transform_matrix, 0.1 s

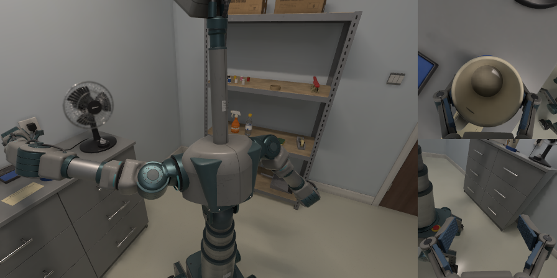R 279 -285 201, 16 96 -23, 94 -8 34, 96. L 596 624 321, 44 -16 -88, -36 -93 -1, 77. Base. Camera -464 306 893, 77 -41 -48, -46 -89 1
right matrix: -0.306 0.938 0.162 0.279 0.272 -0.077 0.959 -0.285 0.912 0.338 -0.232 0.201; gripper: 0.096
left matrix: 0.821 -0.360 0.442 0.596 -0.324 -0.933 -0.157 0.624 0.469 -0.015 -0.883 0.321; gripper: 0.077
base: 0.000 0.000 0.000

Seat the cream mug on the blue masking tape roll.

right matrix: -0.306 0.938 0.162 0.280 0.272 -0.077 0.959 -0.285 0.913 0.337 -0.231 0.201
left matrix: 0.842 -0.294 0.452 0.597 -0.266 -0.956 -0.127 0.625 0.469 -0.013 -0.883 0.320; gripper: 0.068
